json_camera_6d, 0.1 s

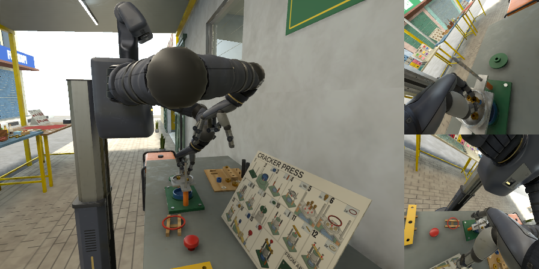R 33 24 638, -1 98 17, -90 -8 43, 96, tips 15 -12 123, 24 104 125, 6 106 125, -10 40 66, -21 39 59. L -77 172 971, -5 98 17, 86 13 -49, 5, tips 15 -33 124, 16 -60 125, 7 -45 63, -10 -43 56, -22 -42 51. Base. Camera 466, 1 -98 -17
{"right": {"position": [0.033, 0.024, 0.638], "rotation": [-0.434, 0.155, -0.887, -0.901, -0.081, 0.427], "gripper": 0.096, "thumb": [0.015, -0.012, 0.123], "index": [0.024, 0.104, 0.125], "middle": [0.006, 0.106, 0.125], "ring": [-0.010, 0.040, 0.066], "little": [-0.021, 0.039, 0.059]}, "left": {"position": [-0.077, 0.172, 0.971], "rotation": [0.507, -0.117, 0.854, 0.860, 0.129, -0.493], "gripper": 0.005, "thumb": [0.015, -0.033, 0.124], "index": [0.016, -0.060, 0.125], "middle": [0.007, -0.045, 0.063], "ring": [-0.010, -0.043, 0.056], "little": [-0.022, -0.042, 0.051]}, "base": [0.000, 0.000, 0.000]}

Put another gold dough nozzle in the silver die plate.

{"right": {"position": [0.033, 0.024, 0.638], "rotation": [-0.434, 0.155, -0.887, -0.901, -0.081, 0.427], "gripper": 0.096, "thumb": [0.015, -0.012, 0.123], "index": [0.024, 0.105, 0.124], "middle": [0.006, 0.106, 0.125], "ring": [-0.010, 0.040, 0.065], "little": [-0.021, 0.039, 0.059]}, "left": {"position": [-0.077, 0.178, 0.972], "rotation": [0.507, -0.116, 0.854, 0.860, 0.130, -0.493], "gripper": 0.000, "thumb": [0.016, -0.044, 0.121], "index": [0.017, -0.050, 0.122], "middle": [0.007, -0.045, 0.063], "ring": [-0.011, -0.043, 0.056], "little": [-0.022, -0.042, 0.051]}, "base": [0.000, 0.000, 0.000]}
